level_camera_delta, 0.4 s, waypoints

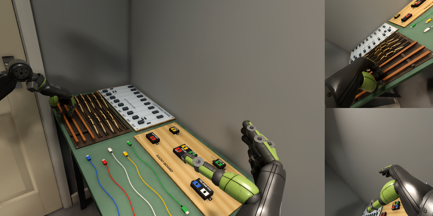R 111 196 251, -45 -7 89, 87 -26 42, 96, tips 15 -12 123, 21 106 124, 4 106 125, -13 107 122, -28 104 102. L -358 448 695, 4 100 0, -81 3 -58, 13, tips 15 -33 124, 24 -61 125, 6 -61 125, -10 -40 66, -21 -39 60. Base. Camera 484, 4 49 87, 100 -9 0

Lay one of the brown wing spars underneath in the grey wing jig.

R500500500 L497507502501499500499i500500500m500500500r500500500l500500500 B500500500
